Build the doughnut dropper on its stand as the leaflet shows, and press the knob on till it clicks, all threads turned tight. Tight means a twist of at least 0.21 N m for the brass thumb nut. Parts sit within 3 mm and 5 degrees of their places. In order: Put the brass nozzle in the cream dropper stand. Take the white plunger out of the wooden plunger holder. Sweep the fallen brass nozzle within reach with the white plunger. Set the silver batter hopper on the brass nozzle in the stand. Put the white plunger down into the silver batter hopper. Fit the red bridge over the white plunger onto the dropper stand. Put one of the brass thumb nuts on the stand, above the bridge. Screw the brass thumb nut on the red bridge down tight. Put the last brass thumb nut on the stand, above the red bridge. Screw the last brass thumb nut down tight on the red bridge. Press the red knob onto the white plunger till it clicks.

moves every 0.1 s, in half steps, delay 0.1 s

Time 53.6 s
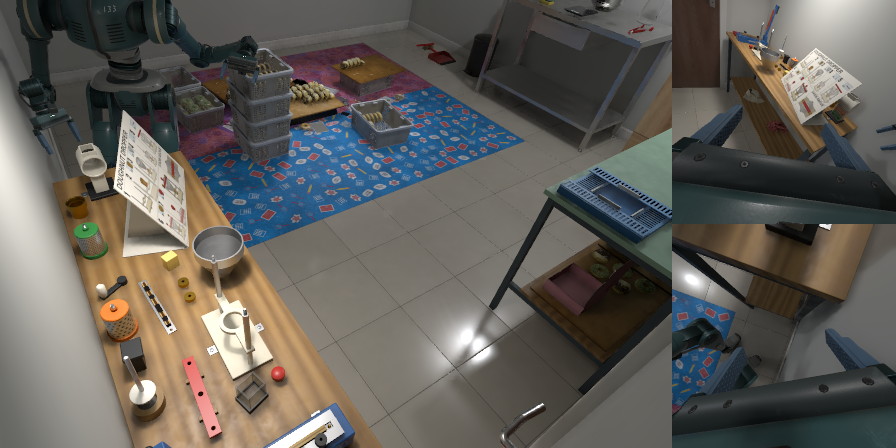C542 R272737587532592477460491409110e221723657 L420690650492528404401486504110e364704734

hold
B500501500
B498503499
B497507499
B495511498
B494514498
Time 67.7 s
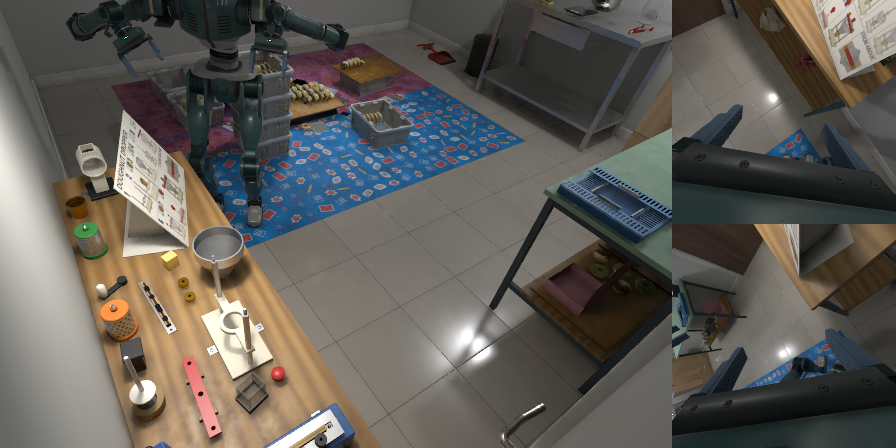C542 R338679637547580462412542478110e258666699 L451674633488584447403500523110e516659698

R421486493481506547500
R434484495485506538500
R449484498489506529500
R461488499492506522500
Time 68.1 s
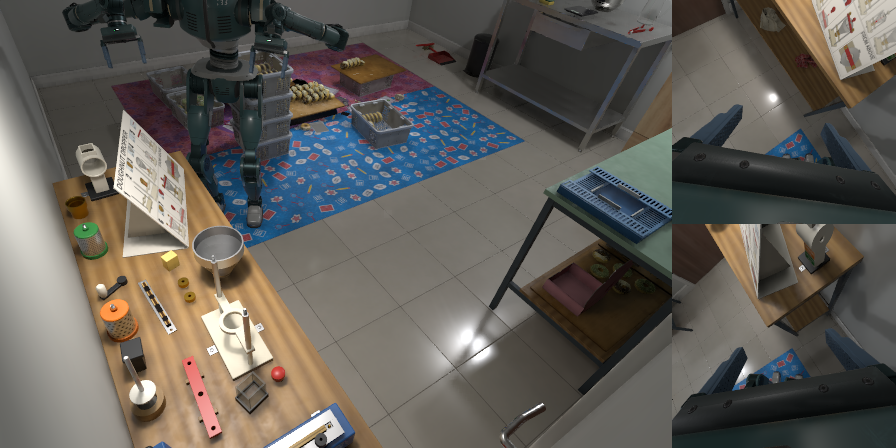C542 R322676635519584449403509479110e256661702 L451674633488584447403500523110e516659698

R478492500496504513500
R490496500
hold
R500502500500500500500
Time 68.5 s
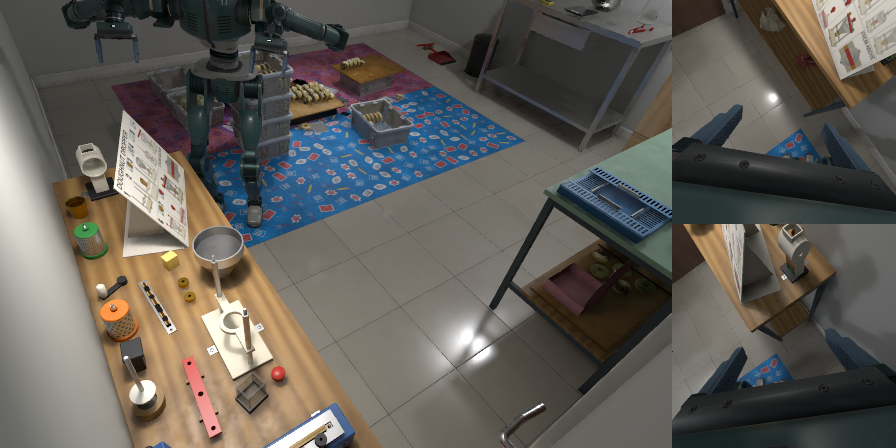C542 R318674635511584447402500481110e255660702 L451674633488584447403500523110e516659698

hold
hold
R501486506
R501468514
R501458518
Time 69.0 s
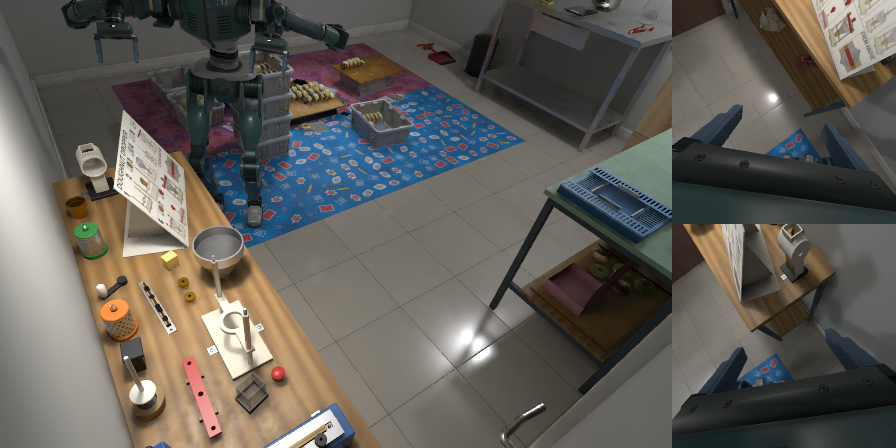C542 R318672636510584447402500481110e255659701 L451674633488584447403500523110e516659698

R501462516
R502474510
R501488504
hold
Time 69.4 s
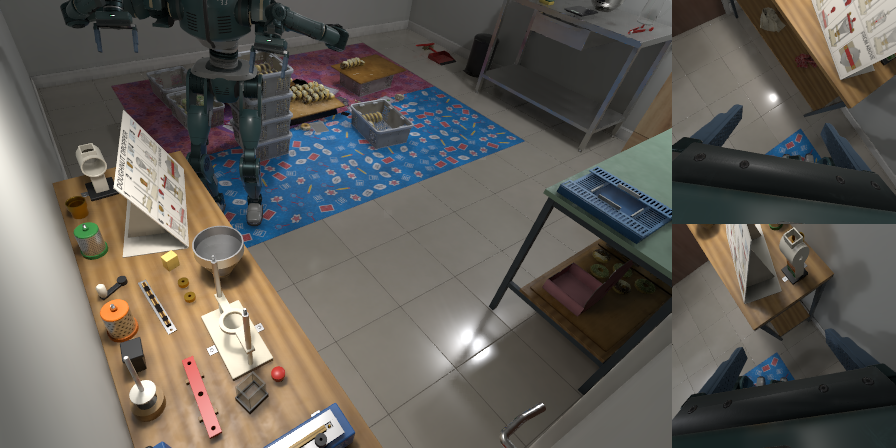C542 R318665639510584447402500481110e256658699 L451674633488584447403500523110e516659698

hold
hold
B503501500
B509504500
B517509500
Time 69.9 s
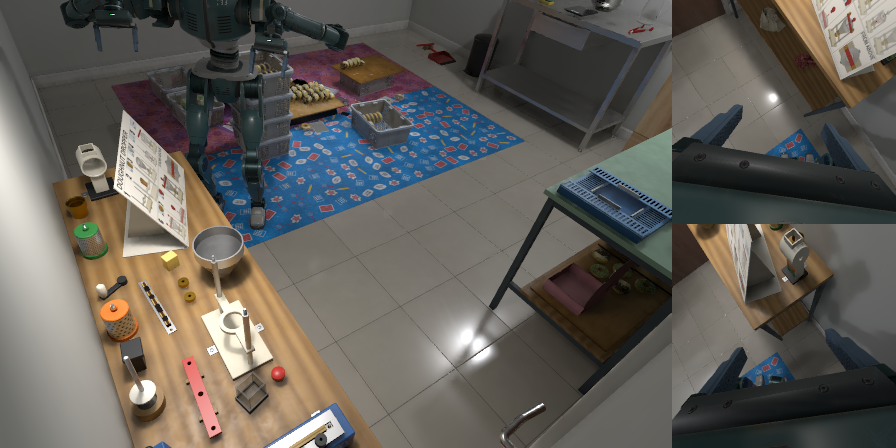C542 R319665639511584447402500481110e256658698 L451674633488584447403500523110e517659697

B526514500
B534517500
B541520499
B547524499
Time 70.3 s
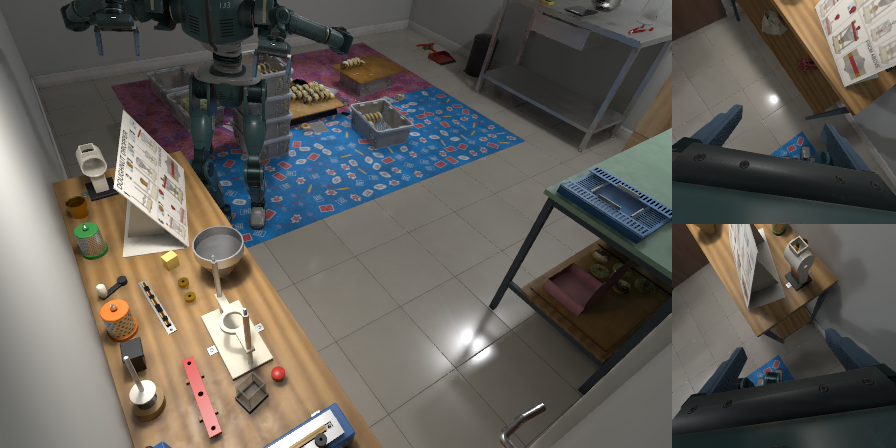C542 R324665627510584447402500481110e263658684 L457674621488584447403500523110e523659683

B552527500
B556529500
B560530499
B562531499
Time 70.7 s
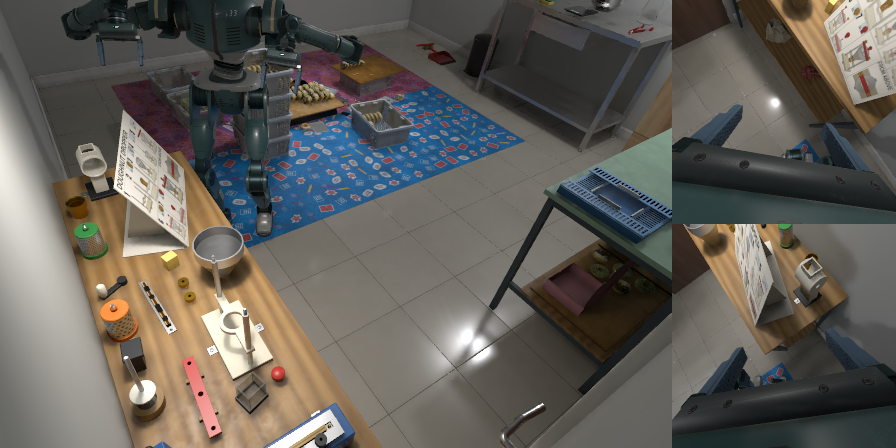C542 R336665604510584447402500481110e275658661 L468674598488584447403500523110e535659659

B563532500
B563532500
B562532499
B560531499
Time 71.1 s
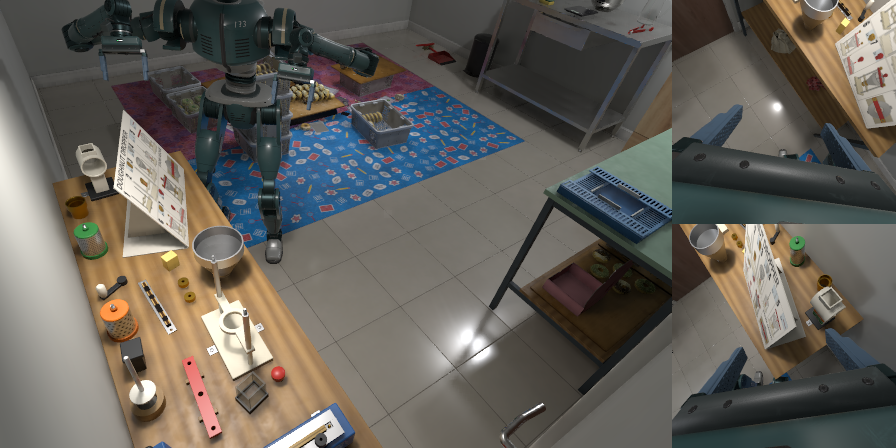C542 R348665577510584447402500481110e288658634 L481674570488584447403500523110e548659632

B556529500
B552526500
R498500502 B547523499
B540520499
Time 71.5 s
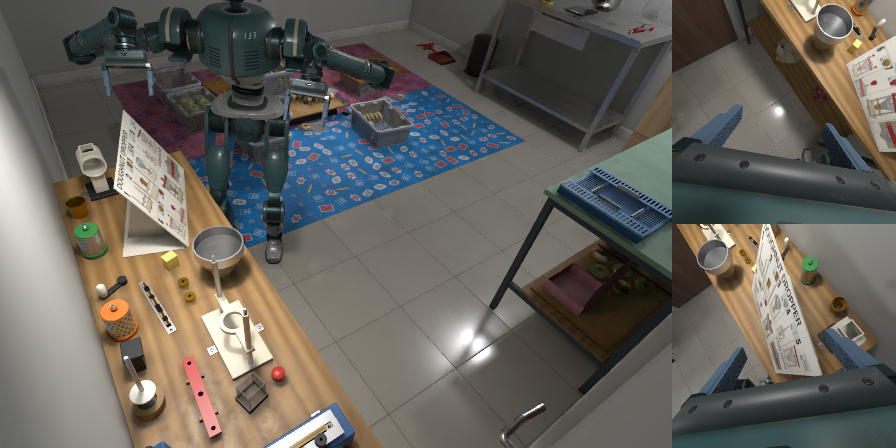C542 R360665553510584447402500481110e298658611 L492674546487584447403500523110e559659609

B534517500
B526514500
B518510500
B510505500
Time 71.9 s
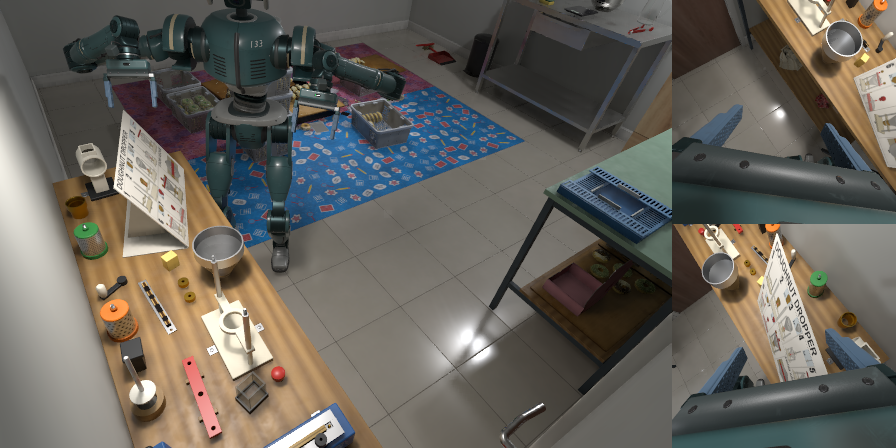C542 R366666539510584447402500481110e304658600 L498674532487584447403500523110e565659597

hold
hold
hold
hold
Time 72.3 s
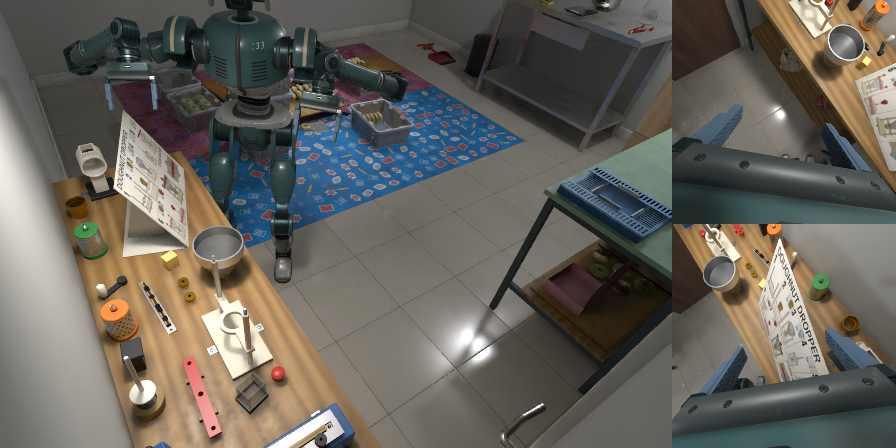C542 R367665538510584447402500481110e305658599 L499674531487584447403500523110e565659596

hold
hold
hold
R500504500 L500504500
R500518500e500518500 L500518500e500518500
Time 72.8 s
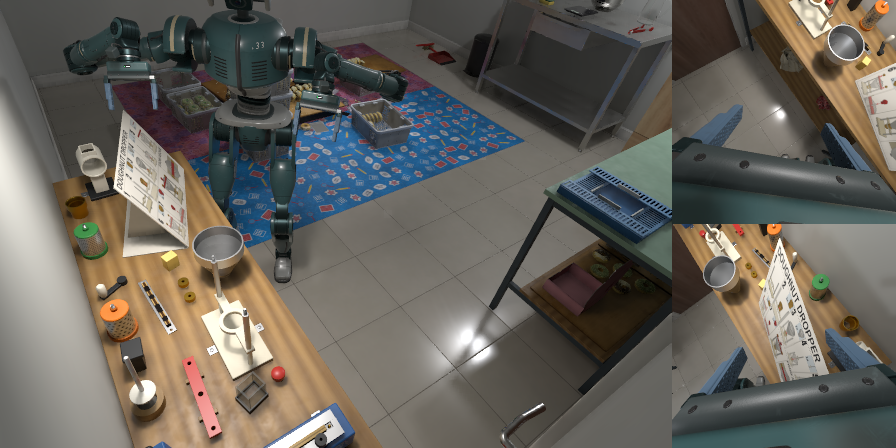C542 R367665538510584447402500481110e305658599 L499674531487584447403500523110e565659596

R500534500e500536498 L500534500e500536500
R500542500e502546498 L500542500e500546498
R500534500e502538498 L500534500e500538498
R500520500e500522498 L500520500e500520500
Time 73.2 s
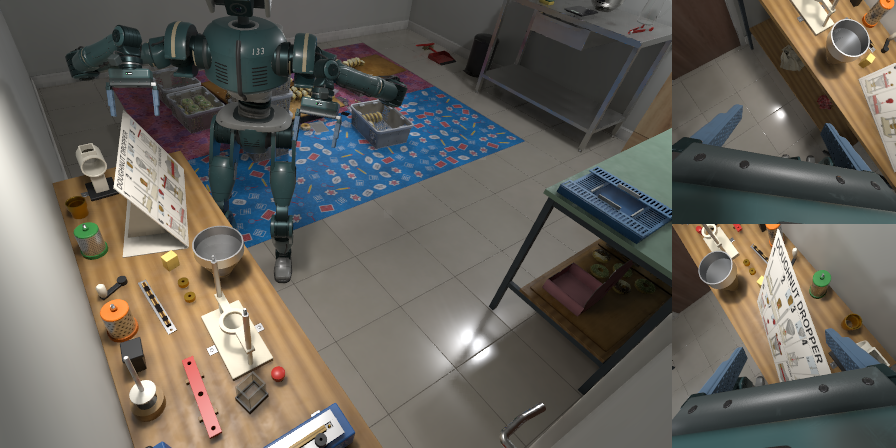C542 R367673538510584447402500481110e305666599 L499681531487584447403500523110e565667596

Le500510498
hold
hold
R498502498500502500470
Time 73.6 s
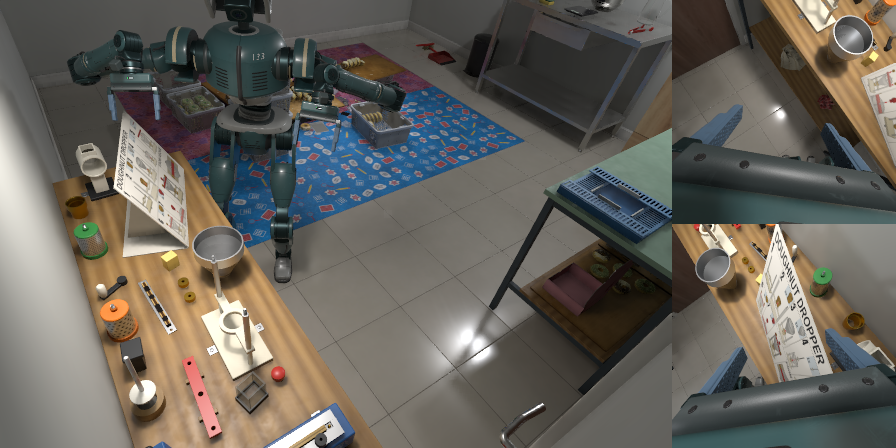C542 R367674538510584447402500481110e305667599 L499683531487584447403500523110e565668596

R492502491500508500500
R482500481500516500500
R472500469500526500500 L500502500
R462500461502532500500
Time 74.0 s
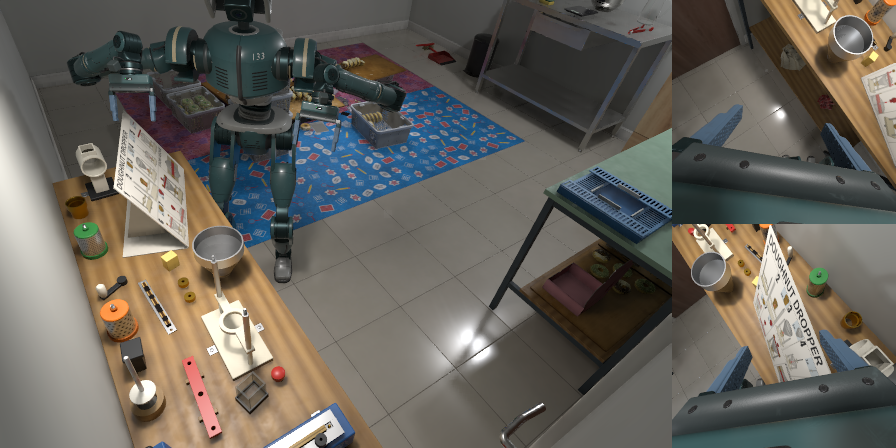C542 R364674535506584446401500490086e305667596 L499683531487584447403500523110e565668596

R459500457502536498500
R456500453500538498500e510496478
R457500455500538500500e506490480
R457500455500538500500e506482480
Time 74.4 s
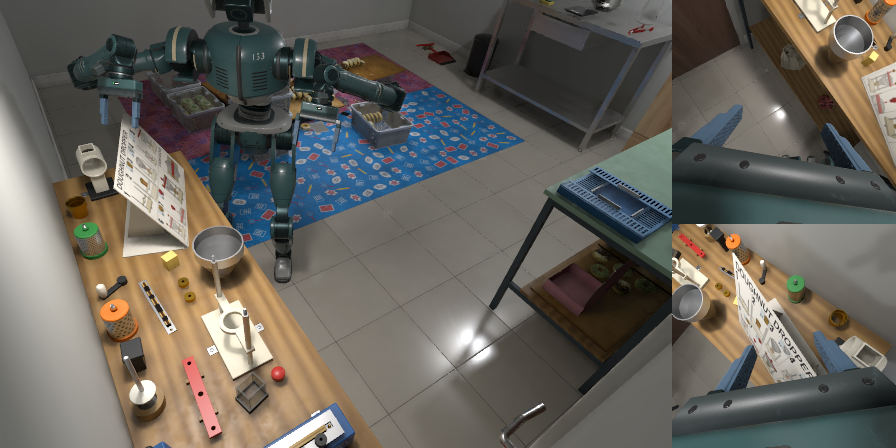C542 R355674526492584447401501516080e307667592 L499683531487584447403500523110e565668596

R459500457500538500500e508482478
R457502459500538500500e510482478
R458506461500538500500e508488480
R459512465500538500500e510494480
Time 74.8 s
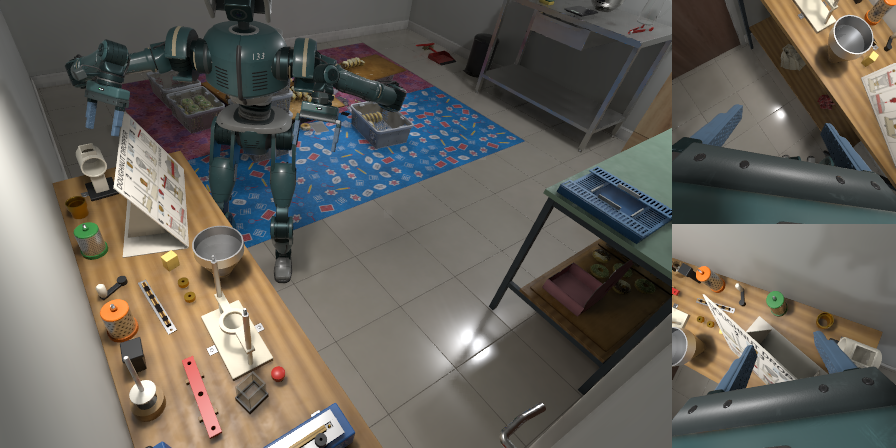C542 R346675517478585452410501543080e309663587 L499683531487584447403500523110e565668596

R460522471500538498500e509502484
R461530477502538498500
R460536483502538500500
R461544489500536500500
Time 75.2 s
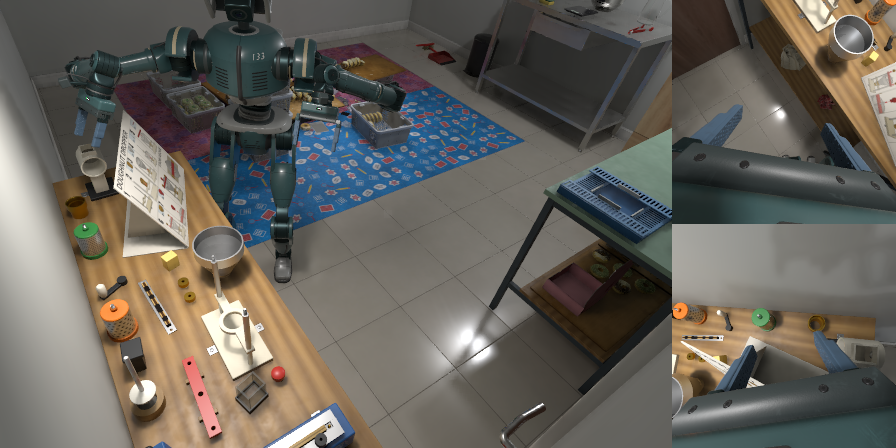C542 R338680511467586461425501567080e311665584 L499683531487584447403500523110e565668596

R462554495500538500500
R461558499500538500500
R464564503502538500500
R465570507502538500500
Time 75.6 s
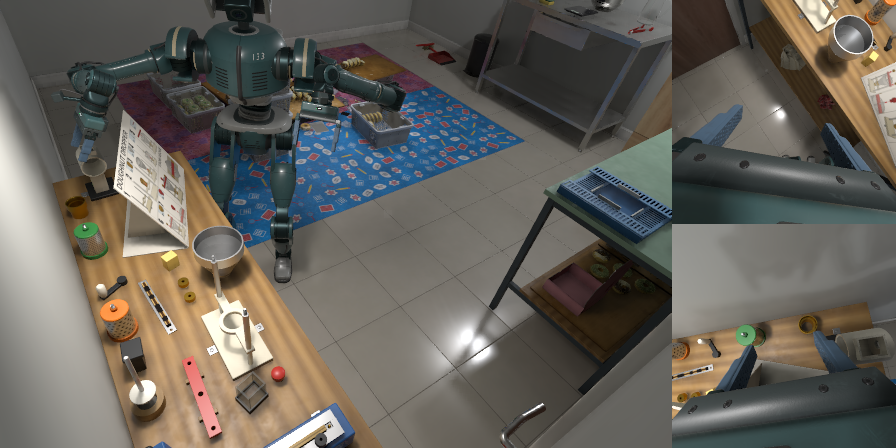C542 R329691510457586472447501585080e312669584 L499683531487584447403500523110e565668596

R465572509500538500500
R465572509500538500500
R467570508500536498500
R467572508502536498500
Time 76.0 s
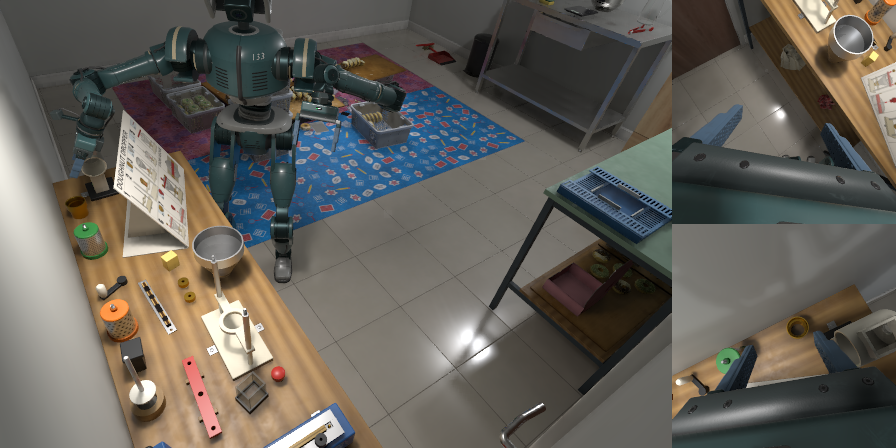C542 R322706512451586486473501596080e313674584 L499683531487584447403500523110e565668596

R467570508502536500500
R471564508500534500500
R479546506500526500500
R485532505500518500500
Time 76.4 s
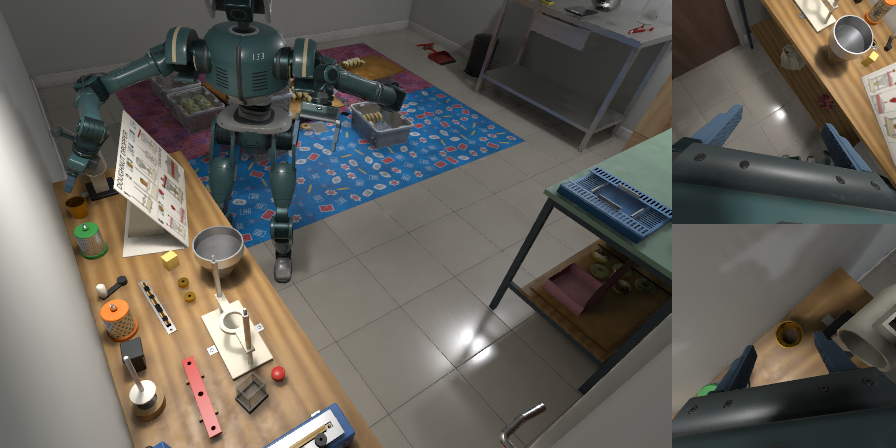C542 R315721513450586499498500600080e314678583 L499683531487584447403500523110e565668596

R492516502500508500500
R498506500
hold
hold
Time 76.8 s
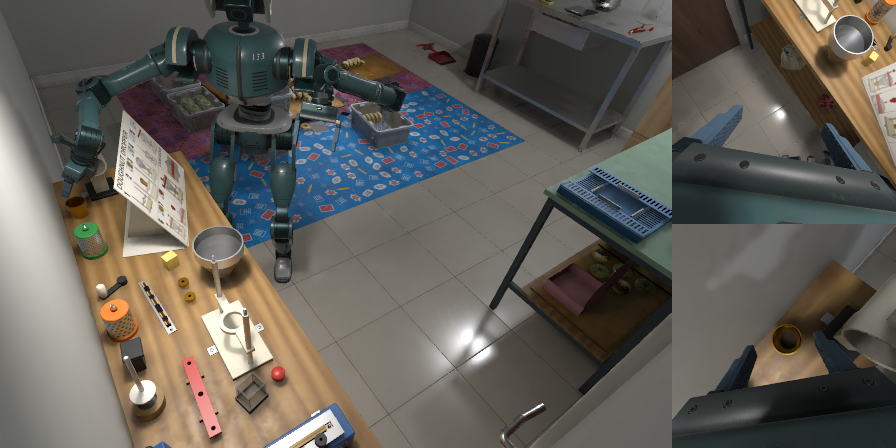C542 R314724514450586502504500600080e315679583 L499683531487584447403500523110e565668596

R500500500
hold
R498504500
R492522502
R486542501
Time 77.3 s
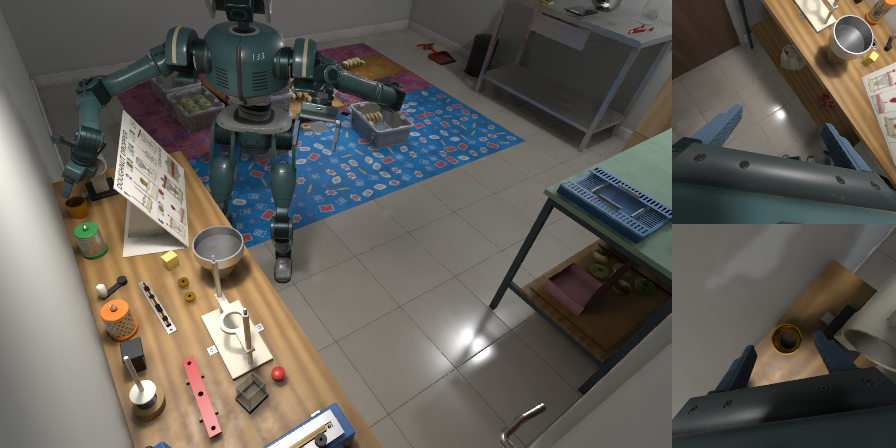C542 R313726514450587502503500600080e315680584 L499683531487584447403500523110e565668596

R484558499
R485566499
R492560500
R498542500
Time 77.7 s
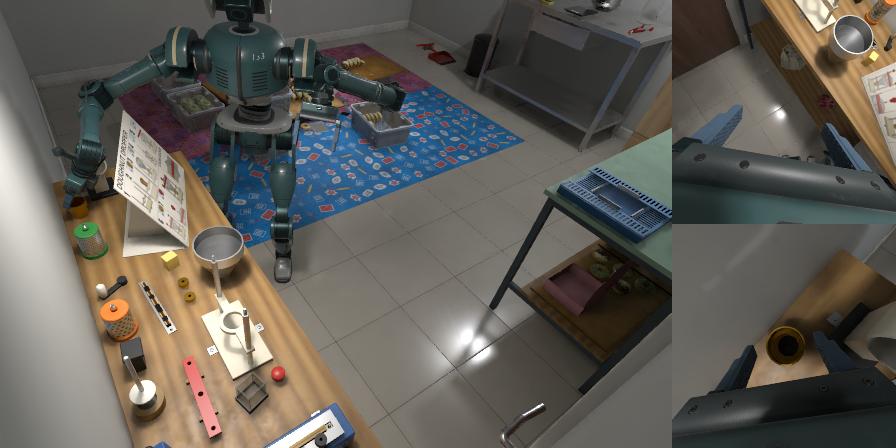C542 R311738514450587502503500600080e316683584 L499683531487584447403500523110e565668596

R498522500
R500506500
hold
hold
R500500500500500500460
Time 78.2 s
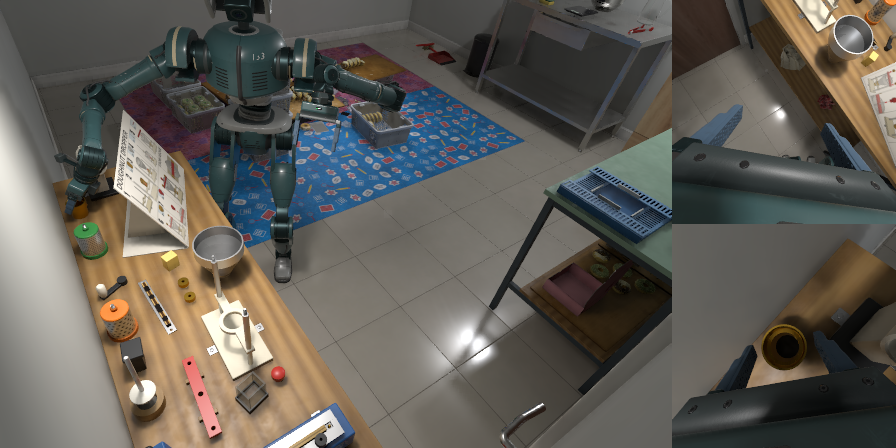C542 R311741514450586502503500600080e316684585 L499683531487584447403500523110e565668596

R500500500500500500460
R500500500500500500460
R500500500500500500460
R500500500500500500460
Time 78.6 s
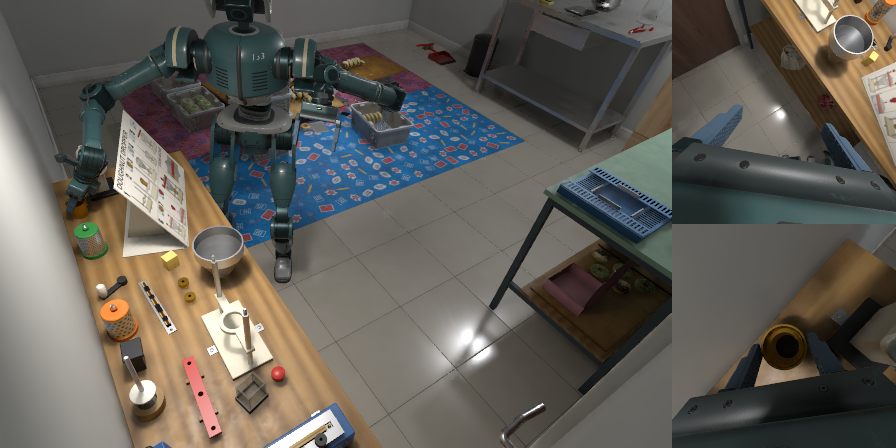C542 R311741514450586502503500600059e316684585 L499683531487584447403500523110e565668596

R500500500500500500490
R500500500500500500490
R500500500500500500490
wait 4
R500478500 L501486504
R500454500 L500470510
R501428496500494500500 L501456514
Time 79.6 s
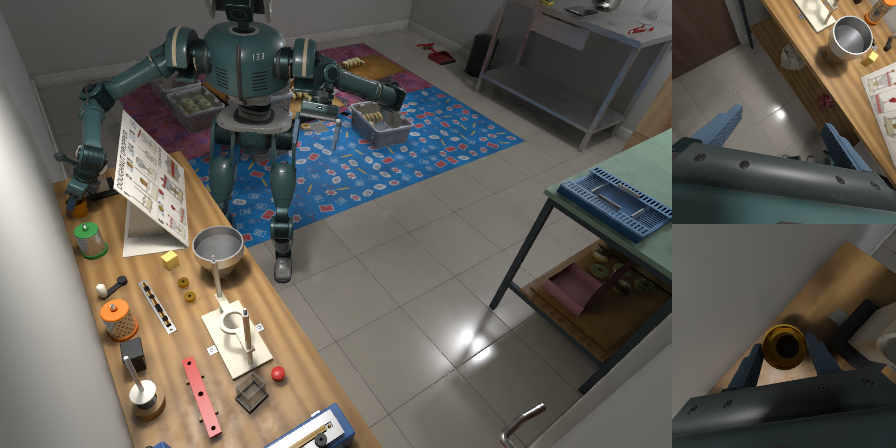C542 R311737514450587502503500600058e315683585 L499680532488584447403500523110e565668595

R505414493500486500500 L501452516
R508400488500478500500 L500458512
R508394488500472500500 L500472510
R509390486500468500500 L501486506
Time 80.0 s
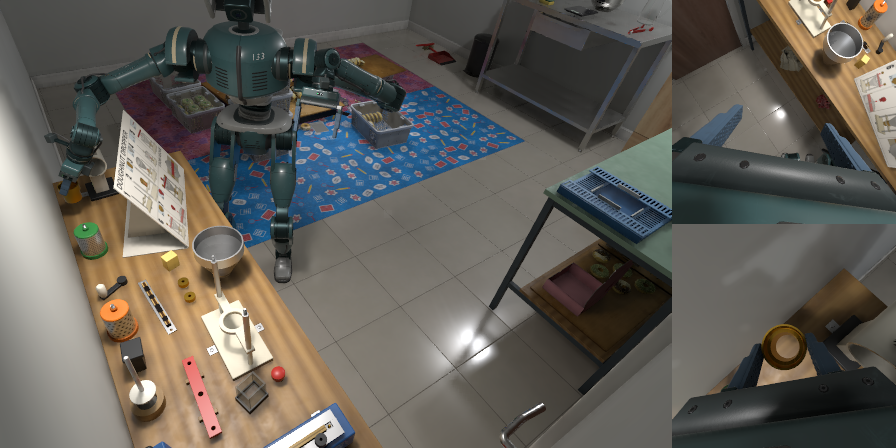C542 R312717512451587494488500599058e313676585 L499672535488584447403500523110e563666591

R509394486500470500500
R511392484498470500500
R511392486500470500500 L500500500
R510390488500468500500
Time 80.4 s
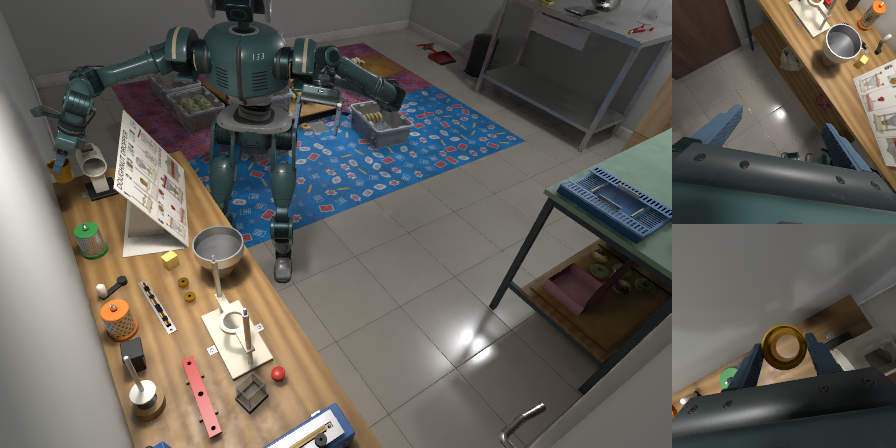C542 R314694509453587483466500594058e311668584 L499671535488584447403500523110e563666591

R512394488500468500500e500454490 L500500500
R514394487498468502500e499448494
R516396489498466500500e500448492
R524414497500464500500e498454502 Le500502500
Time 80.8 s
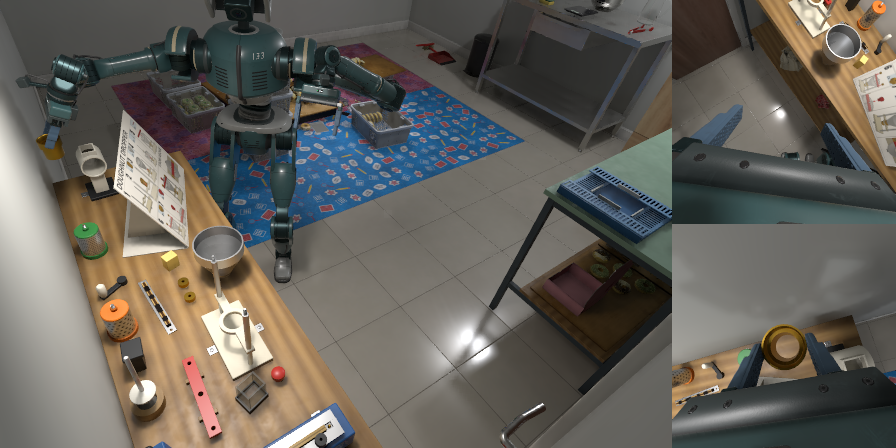C542 R317672506459587472444500583058e312658583 L499671535488584447403500523110e564665591

R532438508500464500500e494464511
R540464519498464500500e489484518
R548486527500464500500
R554502534500464500500
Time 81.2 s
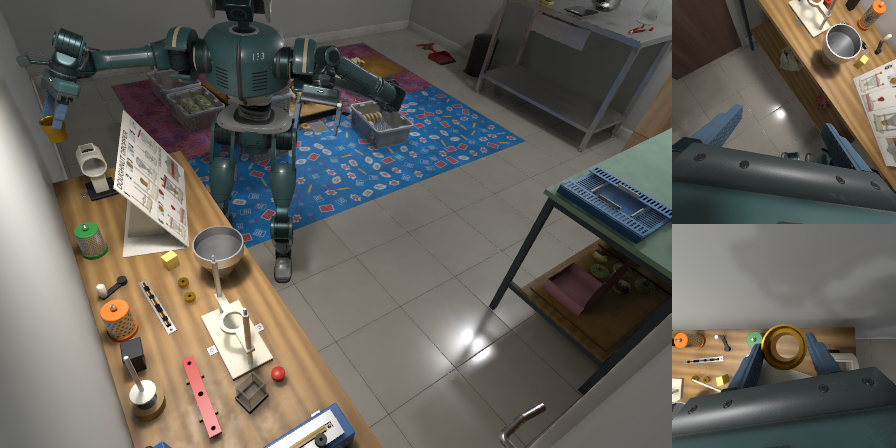C542 R325663510468587462424500565058e310654586 L499671535488584447403500523110e563666591

R559508540500464500500
R561508543500462500500
R562504545500462500500
R560500547500464500500
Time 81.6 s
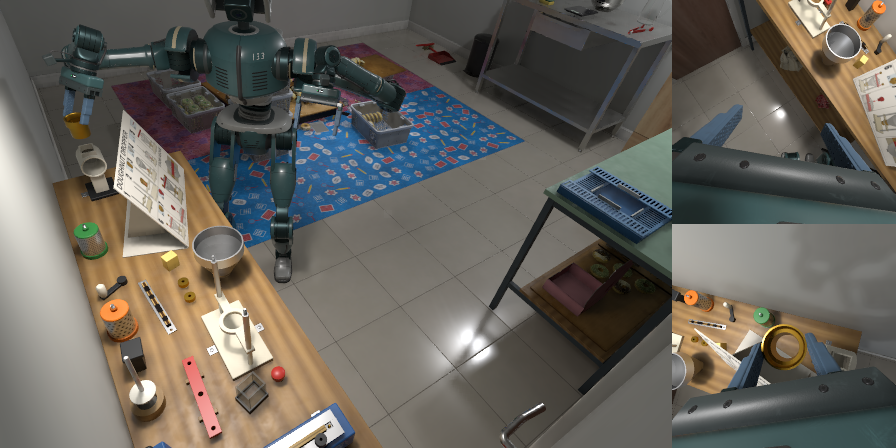C542 R338665518479587454409500542058e306656592 L499671535488584447403500523110e563666591

R562498549500464500500
R563496551500462500500
R562494549500462500500
R560492547500464500500
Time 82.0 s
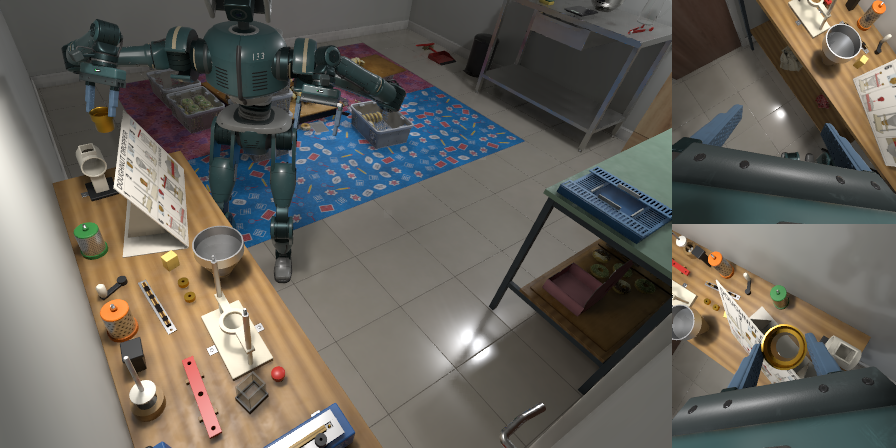C542 R351664529492586450401500516058e305655597 L499671535488584447403500523110e563666591

R559490544500464500500
R557488540500464500500
R552486537500466500500
R538488529500474500500
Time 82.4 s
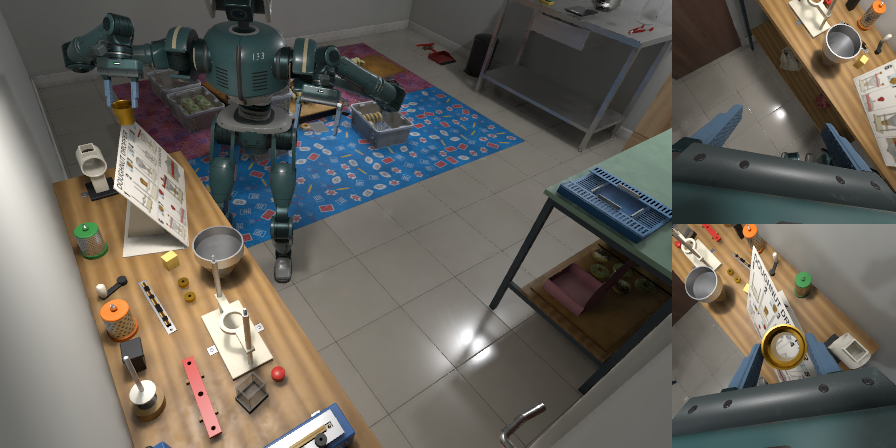C542 R363662538505587450401500490058e304655597 L499671535488584447403500523110e563666591

R526490519500484500500
R512494508500492498500
hold
R500498500
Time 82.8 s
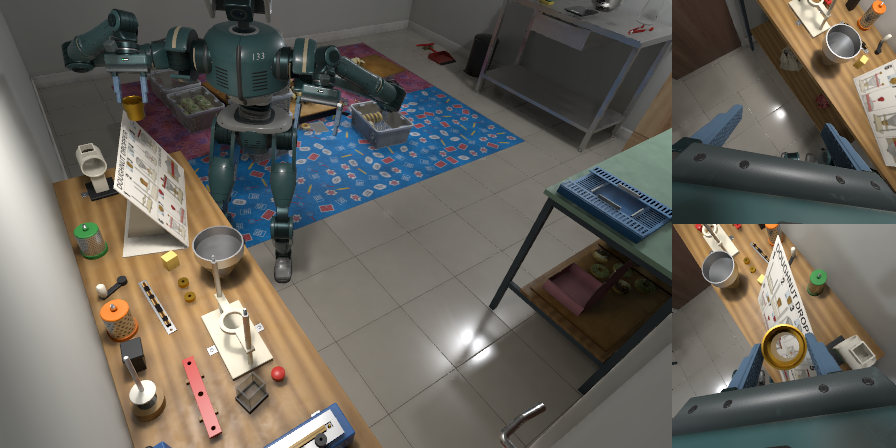C542 R366661540510586451402500482058e305654597 L499671535488584447403500523110e563666591

hold
hold
B500501499
B501503498
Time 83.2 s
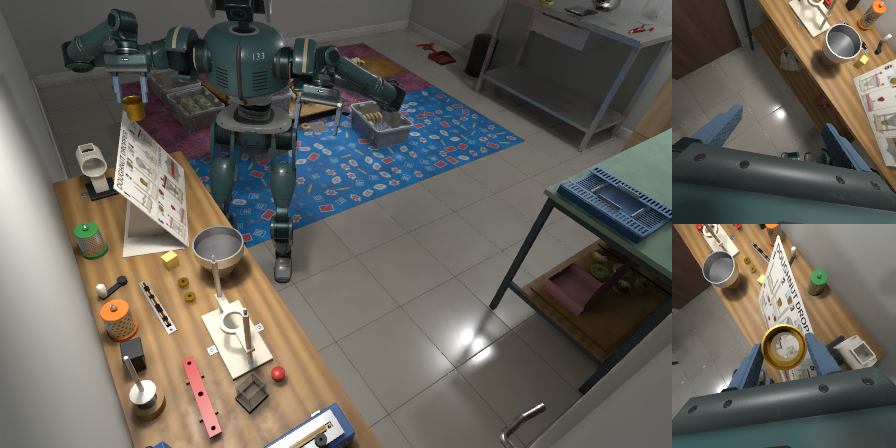C542 R366661540510586451402501482058e305654597 L499671535488584447403500523110e563666591

B503505496
B505507494
B506510492
B506512490
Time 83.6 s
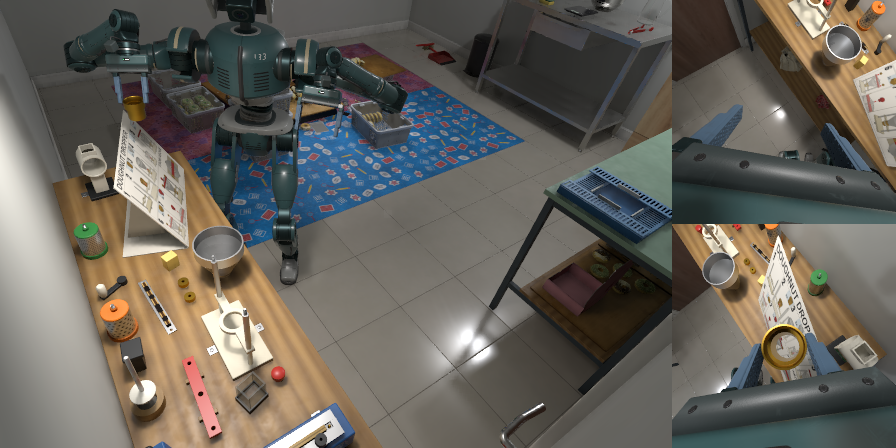C542 R367661540509586450401501484058e307654597 L500671532487584447403500525110e566666587

B507514488
B509516487
B511518485
B511520484
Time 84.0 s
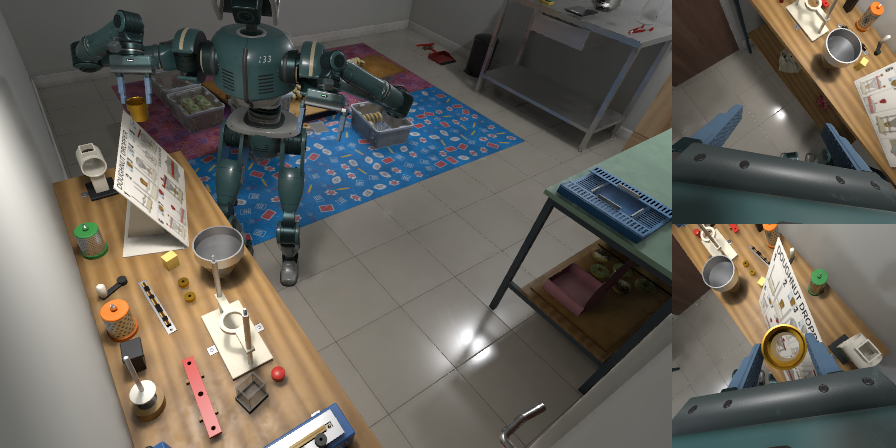C542 R370661538507586450401501487058e312654598 L503671526485584448404500529110e570666578

B512522482
R500498502 B513524481
B515525479
B516527478
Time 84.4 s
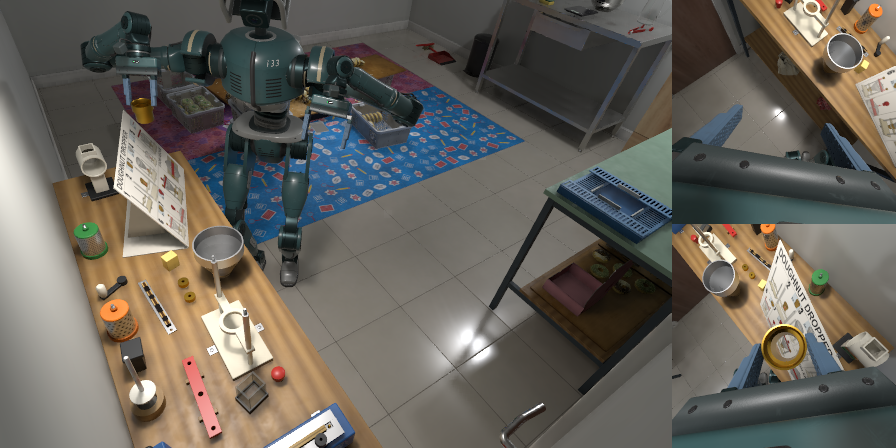C542 R375661536504586450400500493058e320654600 L506671516482584449406500534110e577666565

B516528476
B517530475
B518531474
B519533473
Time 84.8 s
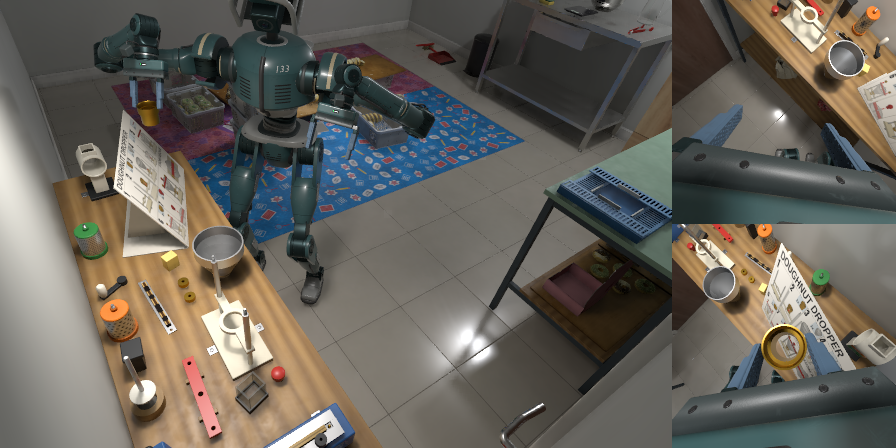C542 R380661534500586450400501500058e330654600 L510671504478584450409500541110e583666547

B520535472
B521536470
B521537469
B521537469
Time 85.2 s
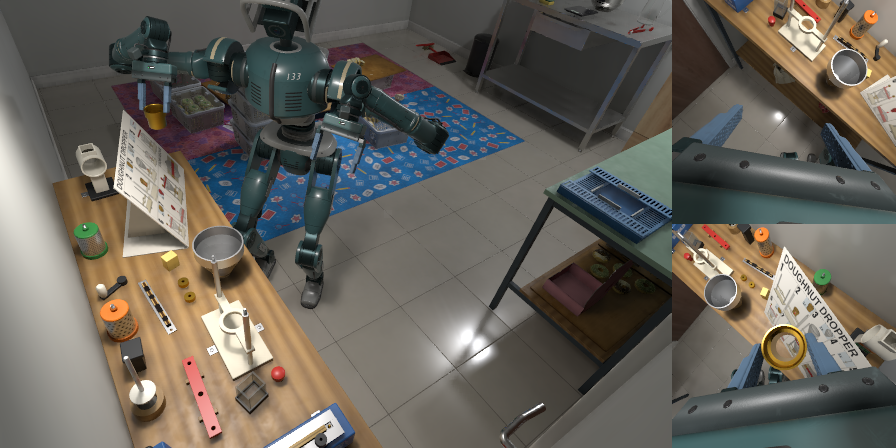C542 R386661529496586450400500509058e342654600 L513671488474584452413500549110e590666525

B523538469
B523539468
B523540467
B523540467
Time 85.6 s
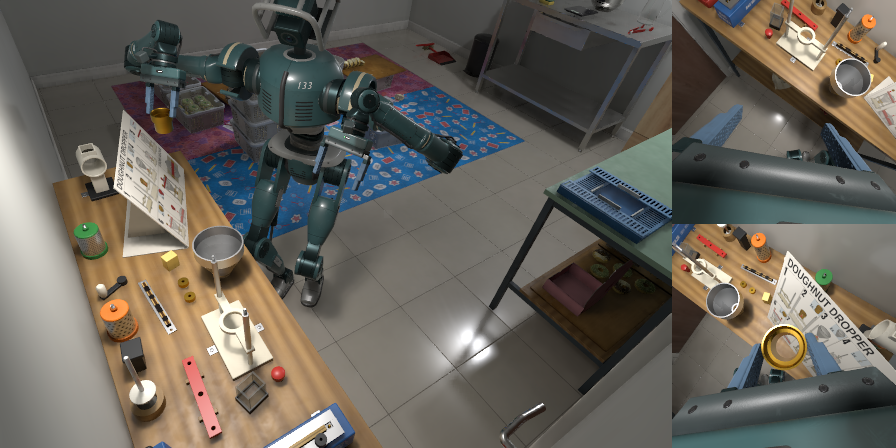C542 R392661524491586451402501519058e356654599 L515671471469584455418500557110e595666500

B524540467
B524540466
B524541466
B524541466
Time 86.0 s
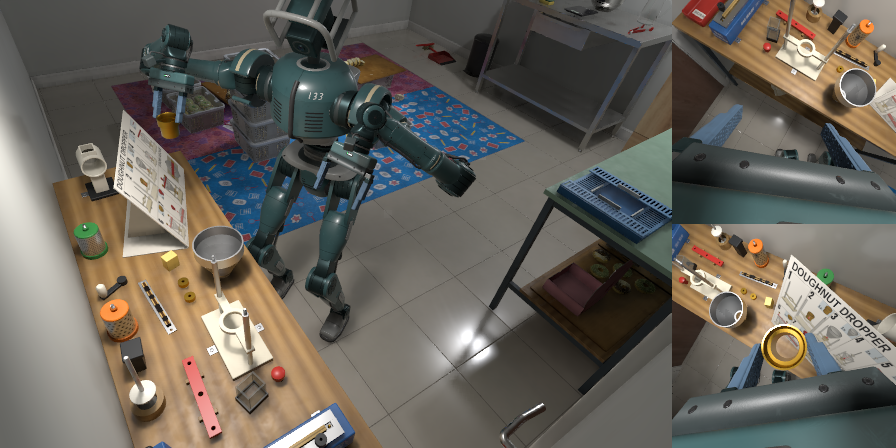C542 R398661518486586452404501528058e369654596 L515671453465584458424500565110e597666474

B524541466
B524540466
B523540467
B523539468
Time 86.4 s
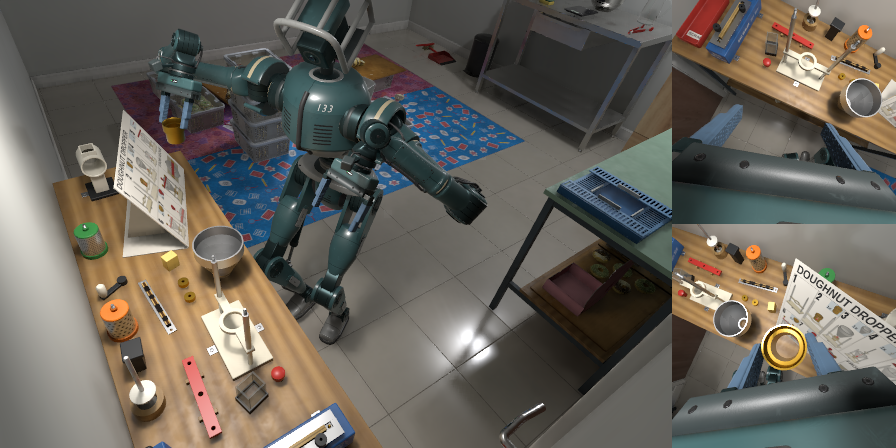C542 R404661511481586453407500538058e382654592 L513671435461584462431500572110e597666448

B523540467
B523539467
B522538469
B521537470
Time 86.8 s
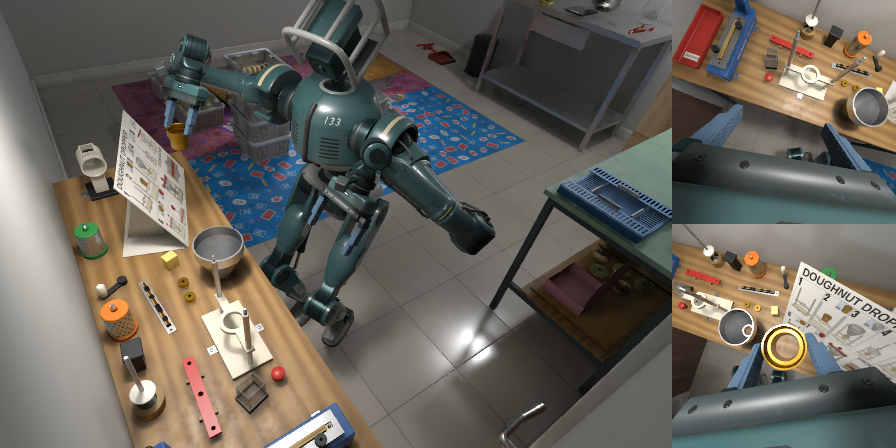C542 R408661504477586455411500546058e395654587 L510671418458584466438500578110e595666423

B521536470
B521535471
B520534472
B519533473
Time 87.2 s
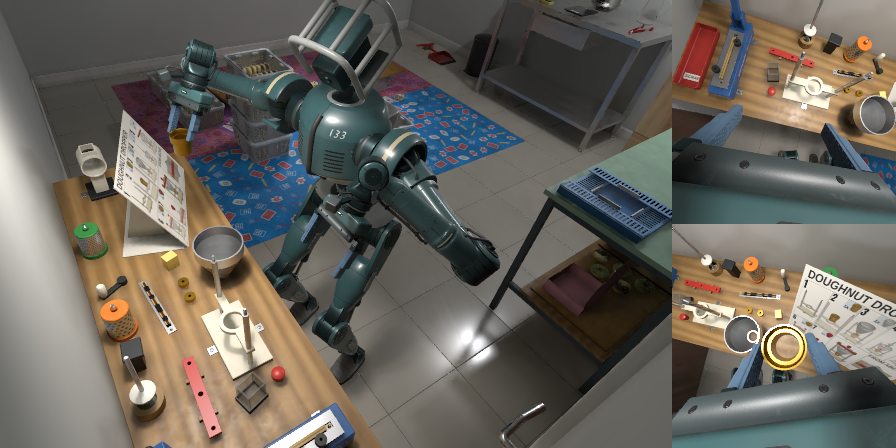C542 R412661498473586457416500554058e405654581 L505671403455584470445500583110e591666401

B518531474
B517529475
B516528476
B515527478
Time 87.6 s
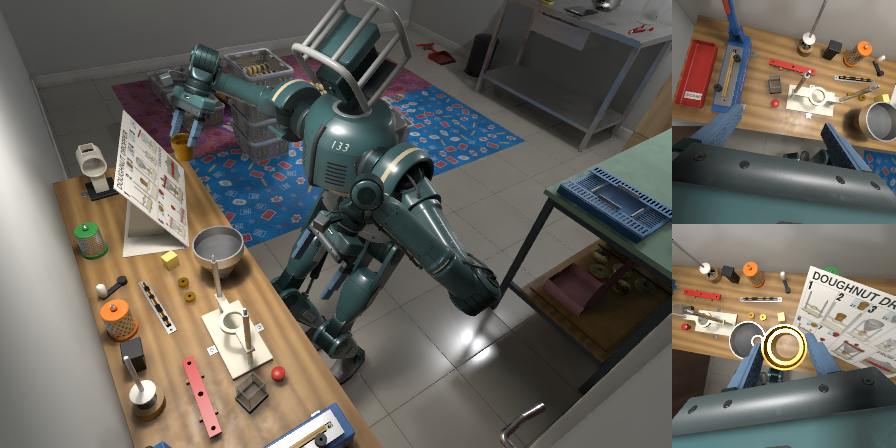C542 R414661493470586460420501560058e414654576 L500671391453584473451500587110e585666382

B514525480
B513524481
B512521482
B511519484
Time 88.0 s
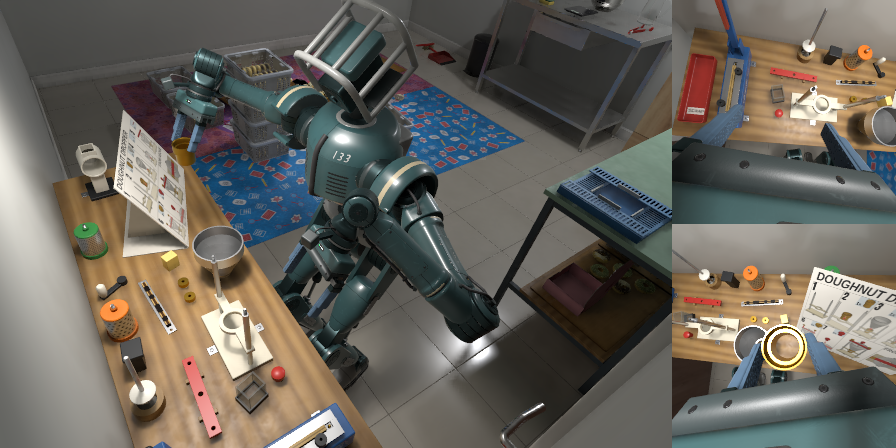C542 R416661488468586461423501564058e419654572 L497671382451584476456500590110e582666371

B510517486
B509516488
B507514489
B506511491
